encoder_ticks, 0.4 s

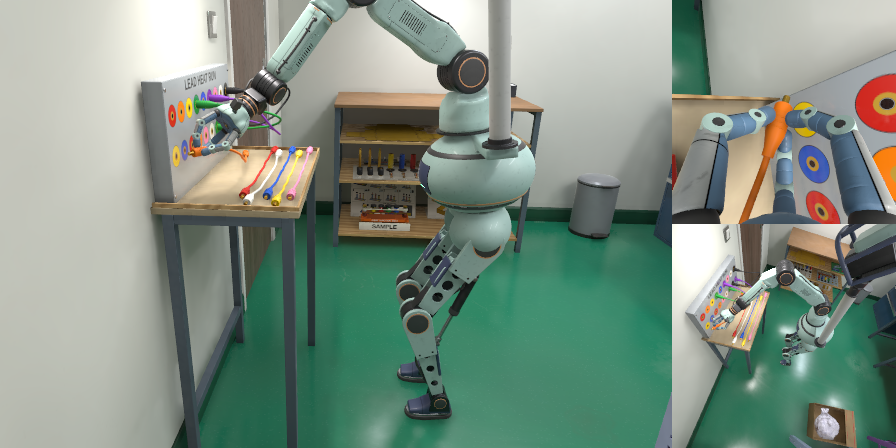R joints -14 43 93 -59 -29 106, 662 287 957, 60 60 -53, 79 -54 29, 16, tips 0 -19 145, 9 5 142, -16 10 145. Torso joints 284. Base. Camera 273 1530 1245, 4 -93 -36, -100 -4 1
1885,2535,3103,1379,1717,3256,16,0,-19,145,9,5,142,-16,10,145,284,0,0,2048

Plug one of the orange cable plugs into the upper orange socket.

1837,2448,3212,1855,1752,3035,0,0,4,131,-7,-5,131,9,-10,125,284,0,0,2048
